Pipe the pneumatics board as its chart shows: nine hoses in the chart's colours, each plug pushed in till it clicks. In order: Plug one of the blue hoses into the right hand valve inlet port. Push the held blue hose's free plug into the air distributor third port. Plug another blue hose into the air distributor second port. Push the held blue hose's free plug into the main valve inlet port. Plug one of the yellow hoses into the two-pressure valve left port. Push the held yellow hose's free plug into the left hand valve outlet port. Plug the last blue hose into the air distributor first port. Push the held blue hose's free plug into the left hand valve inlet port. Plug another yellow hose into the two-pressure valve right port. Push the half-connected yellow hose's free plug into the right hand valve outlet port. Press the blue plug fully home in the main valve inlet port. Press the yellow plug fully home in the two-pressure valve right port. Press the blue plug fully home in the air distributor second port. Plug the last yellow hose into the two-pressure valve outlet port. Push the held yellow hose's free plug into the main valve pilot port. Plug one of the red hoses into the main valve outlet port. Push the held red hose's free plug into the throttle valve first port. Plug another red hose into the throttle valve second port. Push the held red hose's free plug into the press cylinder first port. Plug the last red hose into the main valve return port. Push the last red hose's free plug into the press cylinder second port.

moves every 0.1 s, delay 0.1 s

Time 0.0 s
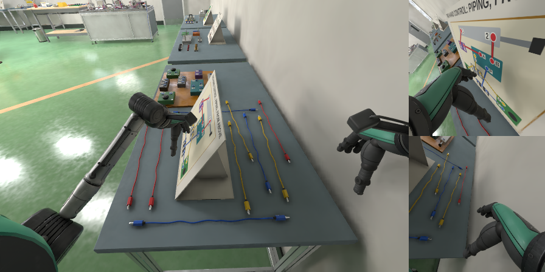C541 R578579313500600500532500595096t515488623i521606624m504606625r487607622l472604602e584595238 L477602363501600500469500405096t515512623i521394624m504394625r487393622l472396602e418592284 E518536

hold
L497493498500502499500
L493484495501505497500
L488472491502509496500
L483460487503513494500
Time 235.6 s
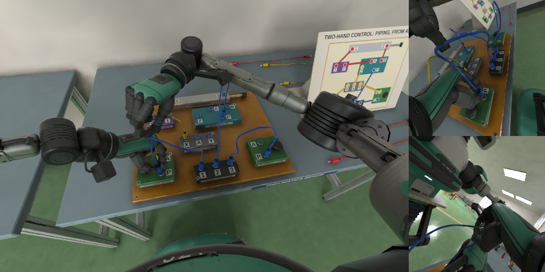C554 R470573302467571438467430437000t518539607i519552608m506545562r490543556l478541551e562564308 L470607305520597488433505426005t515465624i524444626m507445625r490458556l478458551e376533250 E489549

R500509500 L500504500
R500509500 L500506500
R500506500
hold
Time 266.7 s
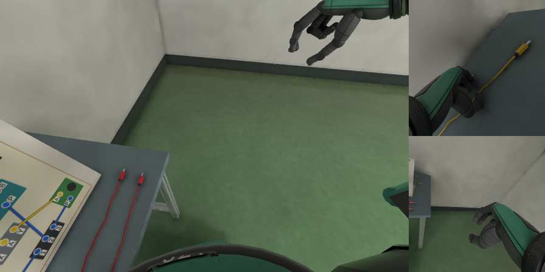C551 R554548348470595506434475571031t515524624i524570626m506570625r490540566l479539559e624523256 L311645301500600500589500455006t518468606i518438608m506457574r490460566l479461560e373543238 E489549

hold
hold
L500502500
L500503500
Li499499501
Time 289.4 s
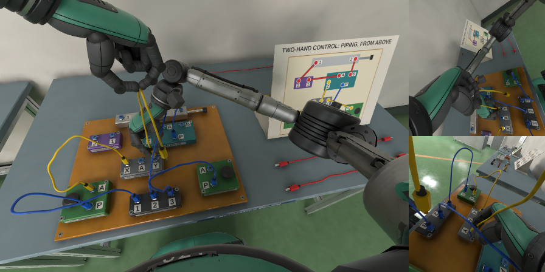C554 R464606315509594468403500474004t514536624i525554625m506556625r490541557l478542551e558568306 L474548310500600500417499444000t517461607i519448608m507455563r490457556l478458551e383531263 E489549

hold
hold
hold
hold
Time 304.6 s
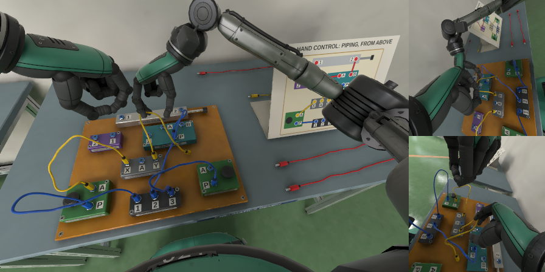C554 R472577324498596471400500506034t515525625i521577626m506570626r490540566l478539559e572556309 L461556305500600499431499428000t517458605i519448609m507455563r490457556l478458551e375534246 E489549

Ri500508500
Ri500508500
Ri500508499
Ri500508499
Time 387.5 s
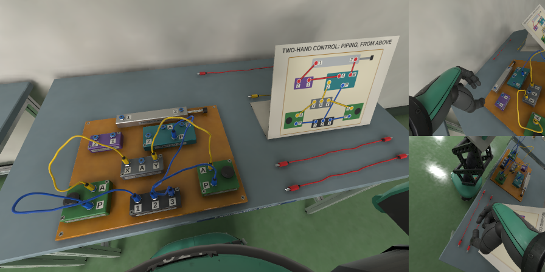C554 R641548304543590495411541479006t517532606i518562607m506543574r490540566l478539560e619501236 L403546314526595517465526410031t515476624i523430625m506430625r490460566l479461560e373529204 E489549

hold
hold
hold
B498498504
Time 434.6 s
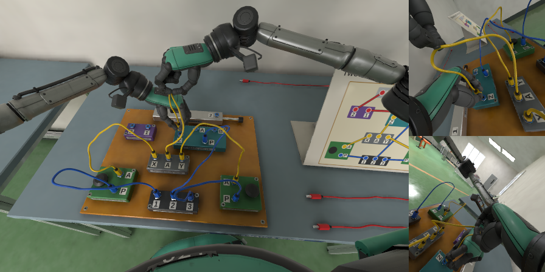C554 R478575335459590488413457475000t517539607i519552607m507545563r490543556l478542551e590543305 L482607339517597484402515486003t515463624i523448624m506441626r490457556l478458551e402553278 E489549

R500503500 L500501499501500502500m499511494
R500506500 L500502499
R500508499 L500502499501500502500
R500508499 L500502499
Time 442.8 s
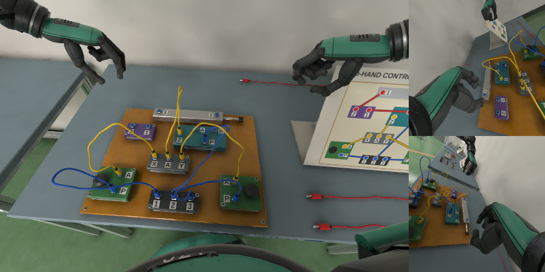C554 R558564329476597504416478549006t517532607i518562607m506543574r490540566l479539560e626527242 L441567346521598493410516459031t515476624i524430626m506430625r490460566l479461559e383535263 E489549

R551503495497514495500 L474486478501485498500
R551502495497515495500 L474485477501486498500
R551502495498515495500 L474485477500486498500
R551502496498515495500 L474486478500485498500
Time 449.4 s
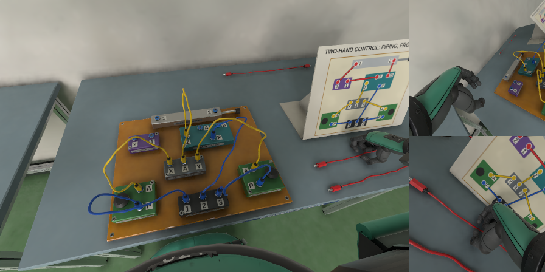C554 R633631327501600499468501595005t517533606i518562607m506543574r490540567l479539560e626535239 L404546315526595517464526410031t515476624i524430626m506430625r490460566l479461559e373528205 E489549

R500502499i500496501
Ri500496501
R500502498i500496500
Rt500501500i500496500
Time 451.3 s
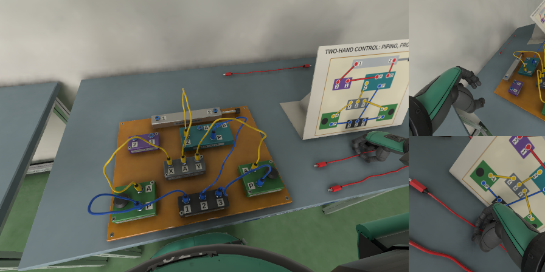C554 R633631326501600499468502595000t517539607i519552608m506544568r490540560l479540555e626534238 L404546315526595517464526410031t515476624i524430626m506430625r490460566l479461559e373528205 E489549

R500489500m500500497r500501497l500501498
R500482500m500500497l500501498
R499476500
R497466501m500501498r500501499l500501499
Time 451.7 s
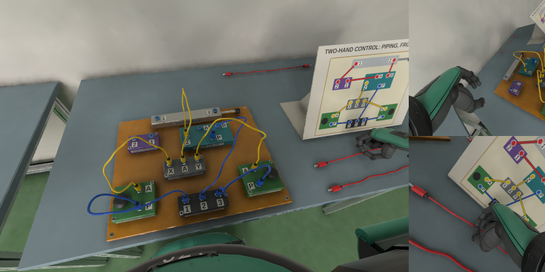C554 R633625326501600499468502595000t517539607i519552608m506544565r490541557l478541552e626533236 L404546315526595517464526410031t515476624i524430626m506430625r490460566l479461559e373528205 E489549

R496458503500499500500l500501499
R495452504m500501499r499501499
R494448505500499501500r499501499
R494446505500498501500
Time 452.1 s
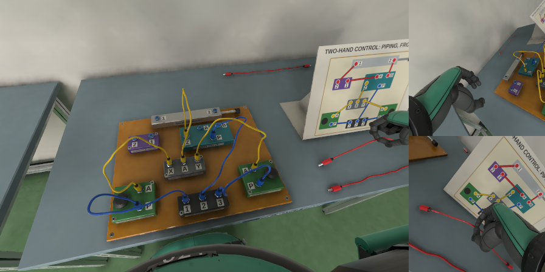C554 R631606328502600499467502594000t517539607i519552608m506545563r490542556l478542551e625527230 L404546315526595517464526410031t515476624i524430626m506430625r490460566l479461559e373528205 E489549

R494447505r500501499e498496491
R494447505500499501500
R494447505500499501500
R494447504500498501500
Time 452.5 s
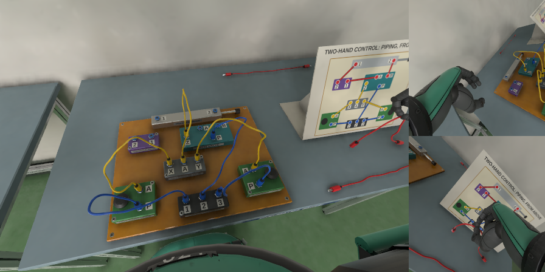C554 R629583330501600499466501594000t517539607i519552608m506545563r490543556l478542551e624525226 L404546315526595517464526410031t515476624i524430626m506430625r490460566l479461559e373528205 E489549

R494447505
R493447505500499501500
R493448505500499501500
R494448505500498501500
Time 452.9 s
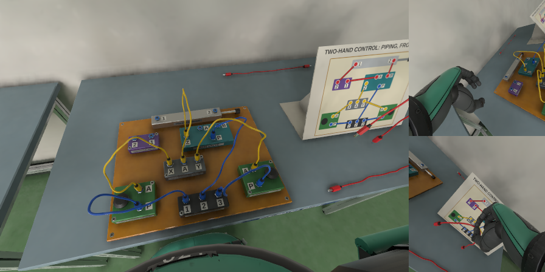C554 R626560332501600500464501593000t517539607i519552608m506545563r490543556l478542551e624523228 L404546315526595517464526410031t515476624i524430626m506430625r490460566l479461559e373528205 E489549

R494447505
R494447505500499500500e503502523
R494448505500499500500
R494448505500498500500
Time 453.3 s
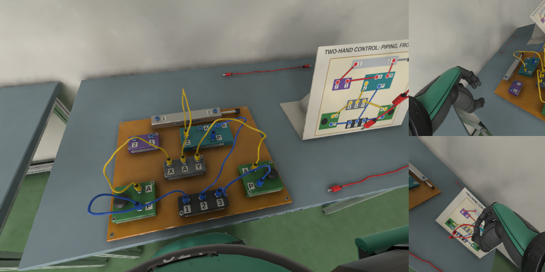C554 R624537335501600500463500593000t517539607i519552608m506545563r490543556l478542551e625522236 L404546315526595517464526410031t515476624i524430626m506430625r490460566l479461559e373528205 E489549

R493450506500498500500
R486462513500498500500
R478476522500498500500
R469488531500497500500
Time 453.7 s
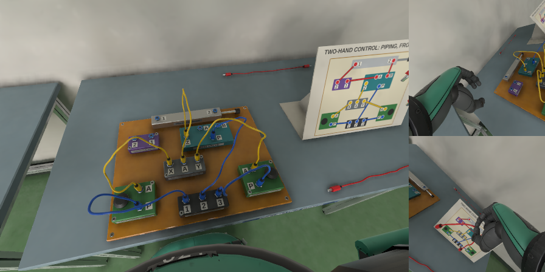C554 R619518339500600501461500592000t517539607i519552608m506545563r490543556l478542551e625524253 L404546315526595517464526410031t515476624i524430626m506430625r490460566l479461559e373528205 E489549

R464496536500497500500
R462500538500497500500
R462500538501497500500
R463499538501497501500
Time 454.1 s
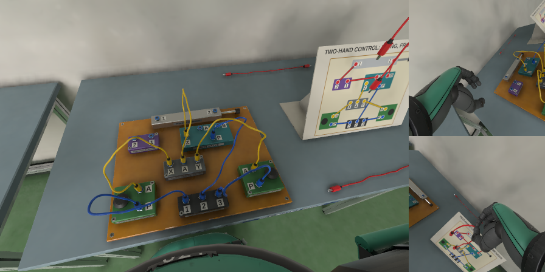C554 R604516355499600501457499590000t517539607i519552608m506545563r490543556l478542551e619528274 L404546315526595517464526410031t515476624i524430626m506430625r490460566l479461559e373528205 E489549

R465499535501497501500e479497532
R478500521
R493500507
hold
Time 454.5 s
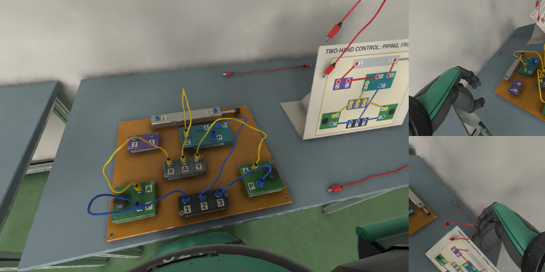C554 R592515367499600501454498589000t517539607i519552608m506545563r490543556l478542551e611527288 L404546315526595517464525410031t515476624i524430626m506430625r490460566l479461559e373528204 E489549

R501499498501500500500
hold
R500500500
hold
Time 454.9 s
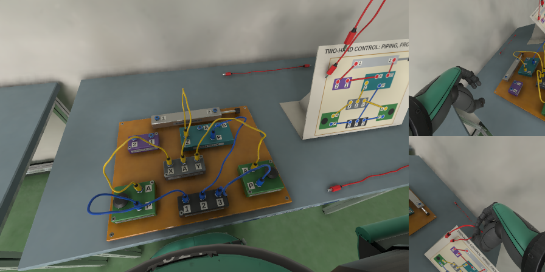C554 R592515367499600502454498589000t517539607i519552608m506545563r490543556l478542551e611527288 L404546315526595517464526410031t515476624i524430626m506430625r490460566l479461559e373528205 E489549

hold
R485499516500499500500
R469499532501497500500
R460500539501497500500
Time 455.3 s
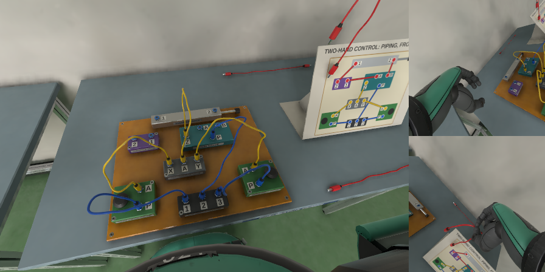C554 R587515371498600502453497588000t517539607i519552608m506545563r490543556l478542551e609527290 L404546315526595517464526410031t515476624i524430626m506430625r490460566l479461559e372528205 E489549

R460500540501497500500
R461500539501497500500
R463499536501497500500
R463497531502497501500
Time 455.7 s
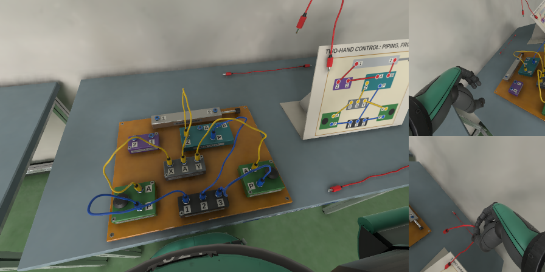C554 R571515388498600502449497586000t517539607i519552608m506545563r490543556l478542551e595522303 L404546315526595517464526410031t515476624i524430626m506430625r490460566l479461559e373528205 E489549

R463494523502497501500
R464488503502498500500
R465481482502498500500
R467477469501497500500e507501497
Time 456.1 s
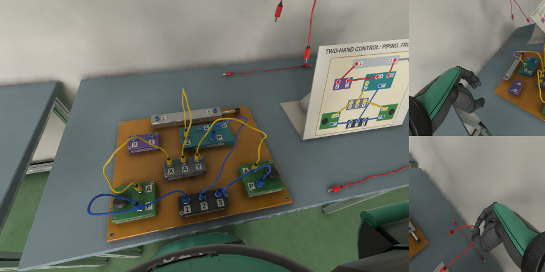C554 R555512393497600504445495584000t517539607i519552608m506545563r490543556l478542551e582517309 L404546315526595517464526410031t515476624i524430626m506430625r490460566l479461559e373528204 E489549

R468476465
R467476464500498501500
R465475464500497501500
R466476465500497500500
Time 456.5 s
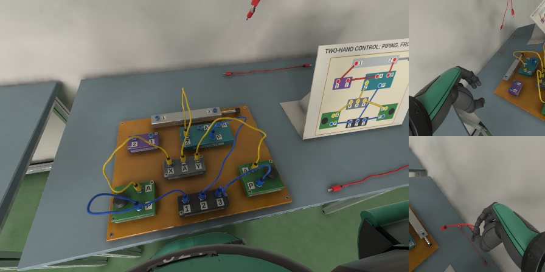C554 R540501379496600506443493582000t517539607i519552608m506545563r490543556l478542551e584517308 L404546315526595517464526410031t515476624i524430626m506430625r490460566l479461559e373528205 E489549

R467476464500497500500
R467476464499497501500
R467475464499497501500e493481497
R467476464500498500500e496476494
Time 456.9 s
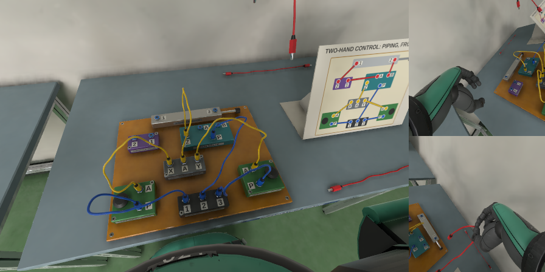C554 R526491364495600506440492579000t517539607i519552608m506545563r490543556l478542551e580513309 L404546315526595517464526410031t515476624i524430626m506430625r490460566l479461559e373528205 E489549

R468476464500498500500e493476494
R467476464500497501500e491473493
R467476465500497501500e489474492
R467475465500498501500e486473491
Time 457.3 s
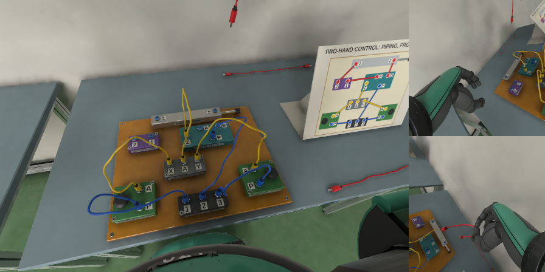C554 R511481348495600507437492577000t517539607i519552608m506545563r490543556l478542551e577502306 L404546315526595517464526410031t515476624i524430626m506430625r490460566l479461559e373528205 E489549

R468476465500498501500e483474491
R468476465500497501500e480475491
R467476464500497501500e481473487
R467475464501498501500e479473485
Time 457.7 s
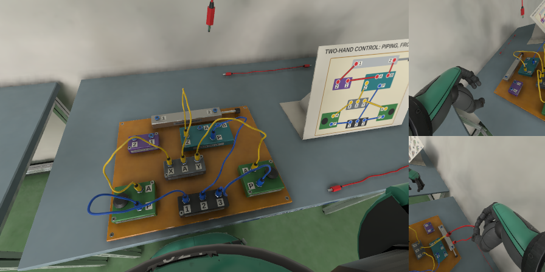C554 R497470333494600507434491575000t517539607i519552608m506545563r490543556l478542551e570491302 L404546315526595517464526410031t515476624i524430626m506430625r490460566l479461559e373528205 E489549

R468475465501498501500e474476485
R468476465500497501500e471478484
R469478466e471479482
R474482472501498500500e478481482
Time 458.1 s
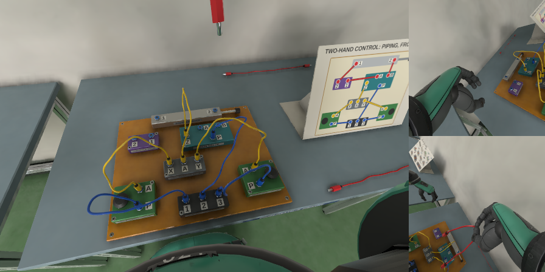C554 R482460318493600507432490573000t517539607i519552608m506545563r490543556l478542551e559480295 L404546315526595517464526410031t515476624i524430626m506430625r490460566l479461559e373528205 E489549

R482487480e487485483
R492492490e495491489
R499497497
hold
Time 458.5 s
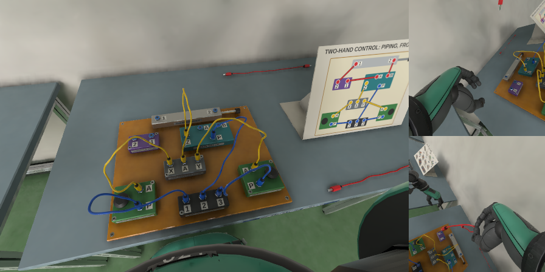C554 R476455311494599508431490572000t517539607i519552608m506545563r490543556l478542551e552473289 L404546315526595517464526410031t515476624i524430626m506430625r490460566l479461559e373528205 E489549

hold
R500500500500500501500
hold
hold
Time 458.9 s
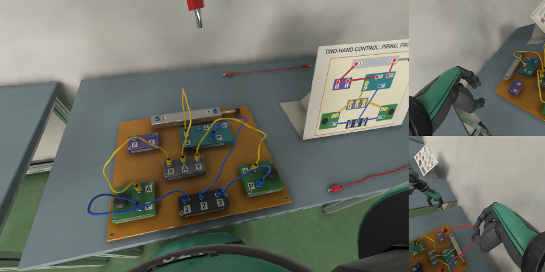C554 R475455311493599508431489572000t517539607i519552608m506545563r490543556l478542551e552473289 L404546315526595517464526410031t515476624i524430626m506430625r490460566l479461559e373528205 E489549

hold
hold
hold
hold
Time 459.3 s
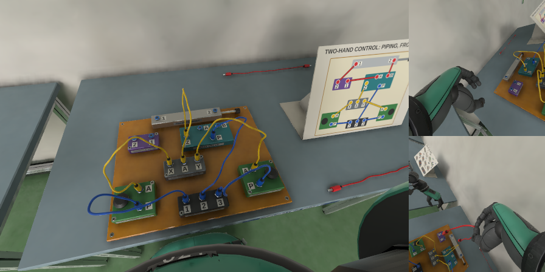C554 R476455311493599508431489572000t517539607i519552608m506545563r490543556l478542551e552474289 L404546315526595517464526410031t515476624i524430626m506430625r490460566l479461559e373528205 E489549

hold
hold
hold
hold
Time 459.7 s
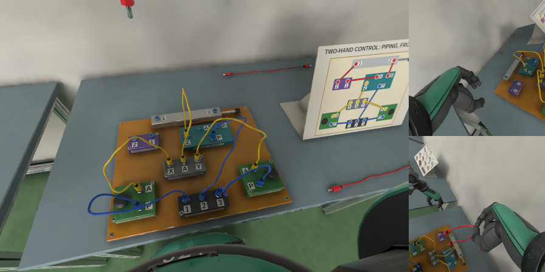C554 R476455311493599508431489572000t517539607i519552608m506545563r490543556l478542551e552474289 L404546315526595517464526410031t515476624i524430626m506430625r490460566l479461559e373528205 E489549

hold
hold
R500499500
hold
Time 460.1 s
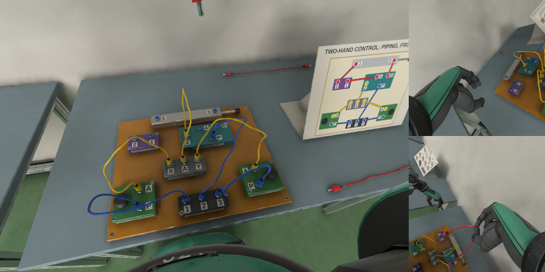C554 R476455311493599508431489572000t517539607i519552608m506545563r490543556l478542551e552474289 L404546315526595517464526410031t515476624i524430626m506430625r490460566l479461559e373528205 E489549

hold
hold
hold
hold
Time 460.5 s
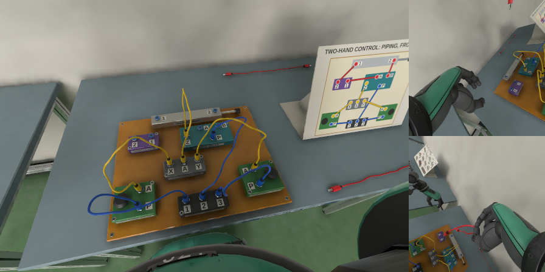C554 R476455311493599508431489572000t517539607i519552608m506545563r490543556l478542551e552473289 L404546315526595517464526410031t515476624i524430626m506430625r490460566l479461559e373528205 E489549

hold
hold
hold
hold
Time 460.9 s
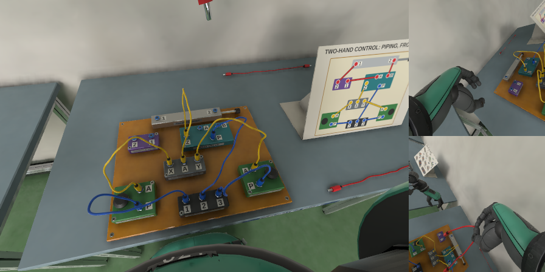C554 R475455311493599508431489572000t517539607i519552608m506545563r490543556l478542551e552473289 L404546315526595517464526410031t515476624i524430626m506430625r490460566l479461559e373528205 E489549

hold
hold
hold
hold
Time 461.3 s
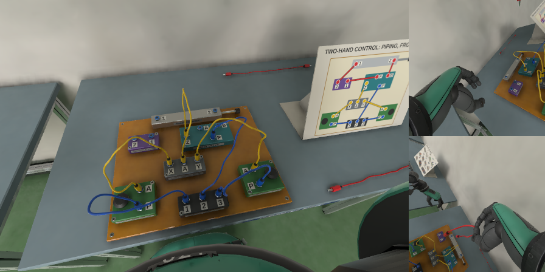C554 R475455311493599508431489572000t517539607i519552608m506545563r490543556l478542551e552473289 L404546315526595517464526410031t515476624i524430626m506430625r490460566l479461559e373528205 E489549

hold
hold
hold
hold
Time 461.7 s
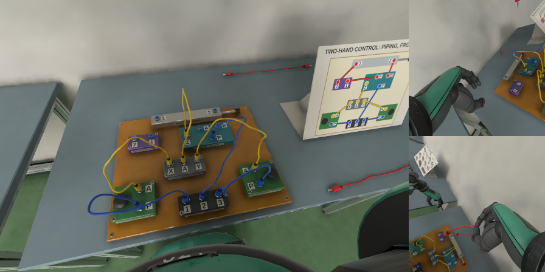C554 R476455311493599508431489572000t517539607i519552608m506545563r490543556l478542551e552473289 L404546315526595517464526410031t515476624i524430626m506430625r490460566l479461559e373528205 E489549

hold
hold
hold
hold
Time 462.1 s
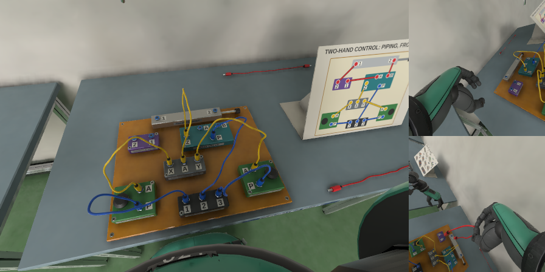C554 R476455311493599508431489572000t517539607i519552608m506545563r490543556l478542551e552473289 L404546315526595517464526410031t515476624i524430626m506430625r490460566l479461559e373528205 E489549

hold
hold
hold
hold
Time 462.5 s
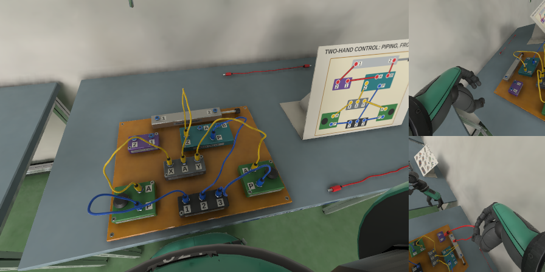C554 R476455311493599508431489572000t517539607i519552608m506545563r490543556l478542551e552473289 L404546315526595517464526410031t515476624i524430626m506430625r490460566l479461559e373528205 E489549

hold
hold
hold
hold
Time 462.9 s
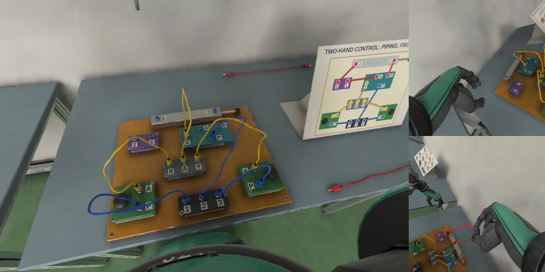C554 R476455311493599508431489572000t517539607i519552608m506545563r490543556l478542551e552473289 L404546315526595517464526410031t515476624i524430626m506430625r490460566l479461559e373528205 E489549

hold
hold
hold
hold
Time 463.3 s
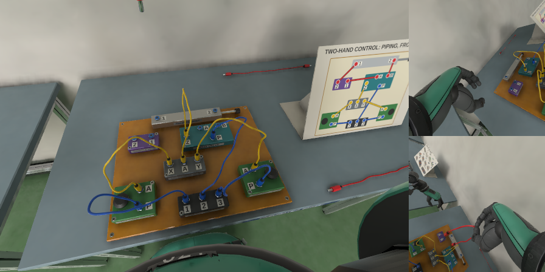C554 R476455311493599508431489572000t517539607i519552608m506545563r490543556l478542551e552473289 L404546315526595517464526410031t515476624i524430626m506430625r490460566l479461559e373528205 E489549

hold
hold
hold
hold
